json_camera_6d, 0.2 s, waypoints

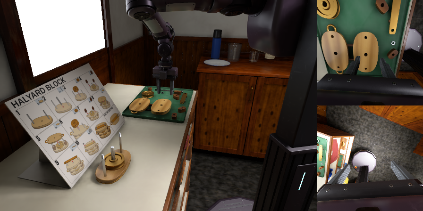R 559 -422 1202, 0 91 42, 98 -8 16, 110. L 32 -68 1118, 0 90 43, 95 13 -28, 52. Base. Camera 1371, 0 -91 -42
{"right": {"position": [0.559, -0.422, 1.202], "rotation": [-0.179, -0.416, 0.892, 0.984, -0.079, 0.160], "gripper": 0.110}, "left": {"position": [0.032, -0.068, 1.118], "rotation": [0.308, -0.406, 0.861, 0.952, 0.129, -0.279], "gripper": 0.052}, "base": [0.000, 0.000, 0.000]}

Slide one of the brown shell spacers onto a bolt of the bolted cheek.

{"right": {"position": [0.559, -0.422, 1.202], "rotation": [-0.179, -0.416, 0.892, 0.984, -0.078, 0.161], "gripper": 0.110}, "left": {"position": [0.053, -0.085, 1.164], "rotation": [0.291, -0.411, 0.864, 0.957, 0.121, -0.265], "gripper": 0.052}, "base": [0.000, 0.000, 0.000]}
